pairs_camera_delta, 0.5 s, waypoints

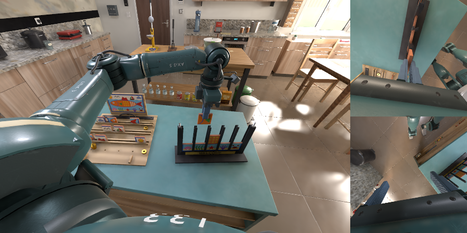R 362 114 122, 0 77 64, -83 -36 43, 110. L 112 -8 519, 0 76 65, 3 65 -76, 7. Base. Head 34 40. Camera 584, 0 -76 -64

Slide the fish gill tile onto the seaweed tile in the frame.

R: position x=+0 y=+0 z=+0 | L: position x=-2 y=+49 z=+41 rotation rx=-0.5 ry=+0.0 rz=+0.0 grip=-7 | base forward=+0 left=+0 turn_left=+0.0 | head pan=-0.1 tilt=+0.0
